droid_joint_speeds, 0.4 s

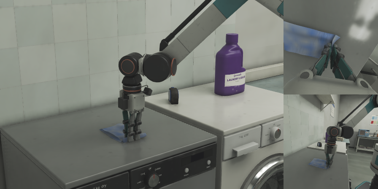R joints 12 56 134 0 89 124, 740 -149 20, 2 -1 -100, -70 72 -2, 6. Torso joints 147. Camera 479 1189 552, 16 -95 -27, -99 -16 -1

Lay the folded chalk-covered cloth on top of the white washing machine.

[0.02, -0.14, -0.20, 0.00, 0.02, -0.02, 0.95, 0.000]
